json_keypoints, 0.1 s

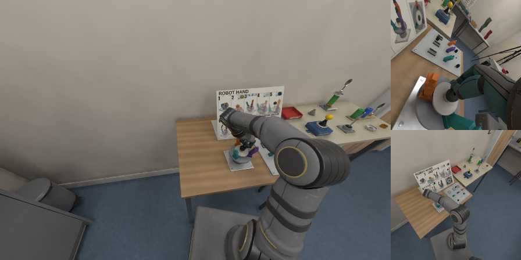R 450 -14 104, 0 -1 -100, -8 -100 1, 0, tips 22 50 94, 14 46 103, 6 38 53. Base. Head 9 46. Camera 21 169 635, 69 11 -72, 15 -99 0
{"arm": {"points": [450.0, -12.4, 224.4, 451.1, -3.8, 104.3, 449.6, -23.7, 104.5], "thumb": [21.8, 49.6, 93.9], "index": [13.9, 45.6, 103.5], "middle": [5.7, 38.2, 52.8]}, "base": [0.0, 0.0, 0.000], "head": [0.155, 0.798]}

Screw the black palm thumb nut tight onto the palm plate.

{"arm": {"points": [448.5, -6.9, 225.8, 449.2, 2.5, 105.8, 447.8, -17.4, 105.8], "thumb": [17.8, 52.6, 93.9], "index": [19.9, 18.6, 88.5], "middle": [5.7, 38.2, 52.9]}, "base": [0.1, 0.1, 0.000]}
